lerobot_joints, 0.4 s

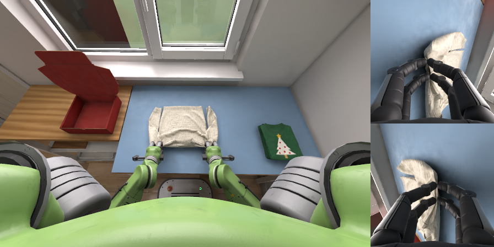R joints -42 -56 21 127 128 70 31, 331 -130 44, 71 0 -71, -71 0 -71, 0, tips 19 2 144, 18 17 145, -18 17 145, -18 1 145. L joints -35 -60 23 127 133 64 27, 330 146 45, 70 0 -71, 71 0 70, 0, tips 19 -3 144, 18 -18 144, -18 -13 146, -18 2 146. Torso joints 675. Base. Head 0 62. Camera 94 0 743, 47 0 -88, 0 -100 0
{"right_j1.pos": -42.0, "right_j2.pos": -55.8, "right_j3.pos": 20.7, "right_j4.pos": 127.1, "right_j5.pos": 127.7, "right_j6.pos": 70.4, "right_j7.pos": 31.0, "right_grip.pos": 0, "right_thumb_x.pos": 18.8, "right_thumb_y.pos": 2.4, "right_thumb_z.pos": 143.9, "right_index_x.pos": 18.4, "right_index_y.pos": 17.2, "right_index_z.pos": 144.6, "right_middle_x.pos": -18.4, "right_middle_y.pos": 16.9, "right_middle_z.pos": 144.9, "right_ring_x.pos": -18.4, "right_ring_y.pos": 1.2, "right_ring_z.pos": 144.6, "left_j1.pos": -35.1, "left_j2.pos": -59.6, "left_j3.pos": 23.1, "left_j4.pos": 126.5, "left_j5.pos": 132.9, "left_j6.pos": 64.3, "left_j7.pos": 27.0, "left_grip.pos": 0, "left_thumb_x.pos": 18.7, "left_thumb_y.pos": -3.5, "left_thumb_z.pos": 144.0, "left_index_x.pos": 18.4, "left_index_y.pos": -17.9, "left_index_z.pos": 144.4, "left_middle_x.pos": -18.4, "left_middle_y.pos": -13.0, "left_middle_z.pos": 145.5, "left_ring_x.pos": -18.4, "left_ring_y.pos": 2.5, "left_ring_z.pos": 145.8, "t1.pos": 674.8, "forward.pos": 0.0, "left.pos": 0.0, "turn_left.pos": 0.0, "pan.pos": 0.0, "tilt.pos": 62.0}

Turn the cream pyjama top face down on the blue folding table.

{"right_j1.pos": -44.8, "right_j2.pos": -56.4, "right_j3.pos": 19.7, "right_j4.pos": 127.0, "right_j5.pos": 125.4, "right_j6.pos": 70.5, "right_j7.pos": 34.9, "right_grip.pos": 0, "right_thumb_x.pos": 18.5, "right_thumb_y.pos": 25.7, "right_thumb_z.pos": 126.7, "right_index_x.pos": 18.4, "right_index_y.pos": -20.8, "right_index_z.pos": 122.2, "right_middle_x.pos": -18.4, "right_middle_y.pos": -21.2, "right_middle_z.pos": 121.3, "right_ring_x.pos": -18.4, "right_ring_y.pos": 37.2, "right_ring_z.pos": 115.4, "left_j1.pos": -38.0, "left_j2.pos": -58.7, "left_j3.pos": 19.5, "left_j4.pos": 128.1, "left_j5.pos": 130.3, "left_j6.pos": 64.7, "left_j7.pos": 30.8, "left_grip.pos": 0, "left_thumb_x.pos": 18.5, "left_thumb_y.pos": -27.3, "left_thumb_z.pos": 126.2, "left_index_x.pos": 18.4, "left_index_y.pos": 17.8, "left_index_z.pos": 124.6, "left_middle_x.pos": -18.4, "left_middle_y.pos": 27.4, "left_middle_z.pos": 118.8, "left_ring_x.pos": -18.4, "left_ring_y.pos": -36.6, "left_ring_z.pos": 114.7, "t1.pos": 674.8, "forward.pos": 0.0, "left.pos": 0.1, "turn_left.pos": 0.0, "pan.pos": 0.0, "tilt.pos": 62.0}
